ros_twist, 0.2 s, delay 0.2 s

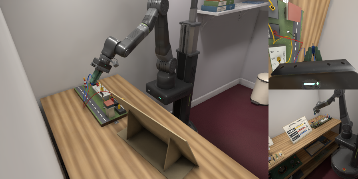R 660 65 211, 64 0 -77, 74 29 61, 11. Base. Camera 947 947 690, -45 -72 -52, -83 55 -4

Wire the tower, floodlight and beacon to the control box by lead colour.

twist: {linear: {x: -0.152, y: -0.104, z: -0.148}, angular: {x: -0.95, y: 0.41, z: 0.44}}
gripper: {position: 0.000}
cmd_vel: {linear: {x: 0.000, y: 0.000}, angular: {z: 0.00}}
